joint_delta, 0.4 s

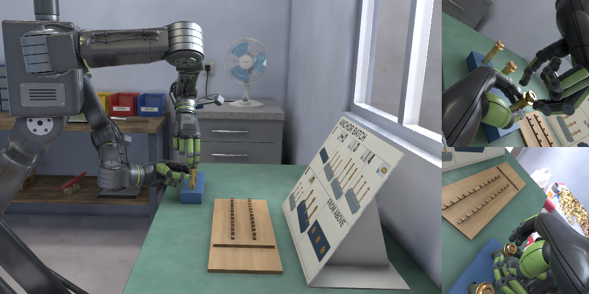R joints 96 14 -118 100 -87 101 -1, 399 -128 118, -3 -1 -100, -9 -100 1, 31, tips 15 24 124, 23 69 126, 6 69 125, -10 41 65, -21 39 60. L joints 23 -8 -91 78 121 100 0, 393 -127 79, 89 -44 -14, -44 -90 0, 12, tips 15 -32 124, 24 -58 126, 7 -59 125, -10 -43 56, -22 -42 51. Torso joints 441. Base. Camera 186 -1312 441, 24 94 -23, 97 -24 2

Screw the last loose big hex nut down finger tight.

R560542430695254398250501t500500500i500500500m500500500r500500500l501500500 L501500500502501501497488t501483494i498511496m499508497r500500500l501500501 T499 B500500500
